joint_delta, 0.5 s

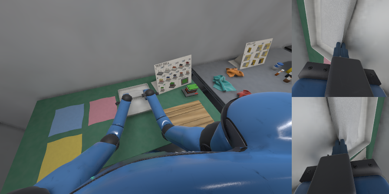R joints -3 15 79 -2 -60 -86, 659 -188 828, 57 0 -82, 82 0 57, 3. L joints -26 25 65 -17 -59 -59, 662 -7 829, 57 0 -82, -82 -1 -57, 2. Torso joints 697. Base. Head -17 54. Camera 100 -22 1613, 55 -17 -81, -30 -95 0

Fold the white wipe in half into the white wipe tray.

R499480528500493501502 L493479531498489504502 B500500500 E500500
